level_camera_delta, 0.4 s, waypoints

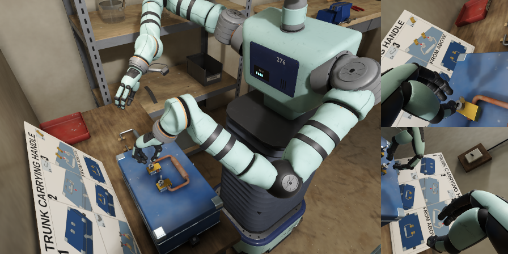R -215 454 647, -33 91 -26, -28 -36 -89, 29, tips 13 19 105, 18 60 105, 3 60 105. L -123 524 474, 0 100 0, 100 0 -2, 9, tips 14 -32 102, 20 -53 104, 5 -54 103. Base. Camera 690, -1 65 76, 100 2 0

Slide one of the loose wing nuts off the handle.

R500500500500500500499t500500500i500500500 L500509500500499500514t499511503i501496502m500496501 B500500500
